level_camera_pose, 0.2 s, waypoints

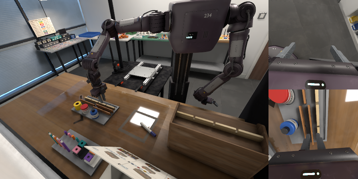R -286 572 668, 3 100 -1, 49 0 87, 18. L 621 852 834, 68 72 14, 54 -36 -77, 110. Base. Camera 1576, -6 60 80, 100 10 0
R428643417503600499549500587018 L655713458568572514554464423110 B500500500

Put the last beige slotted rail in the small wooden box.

R419646425501600499549500587018
